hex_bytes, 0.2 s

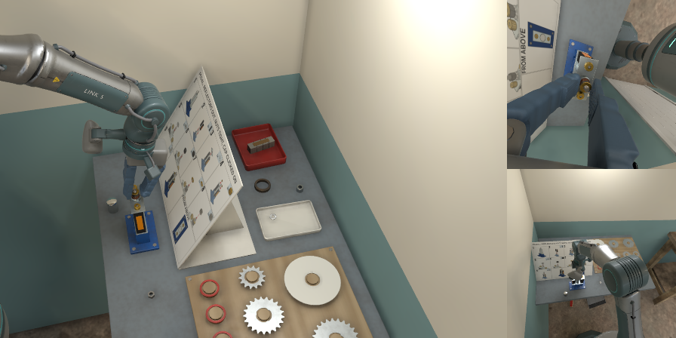R -240 983 834, -23 97 -6, -94 -24 -26, 20. Base. Camera 1145, 3 73 68, 100 -4 0

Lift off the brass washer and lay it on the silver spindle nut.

800800800800800800D86800800800
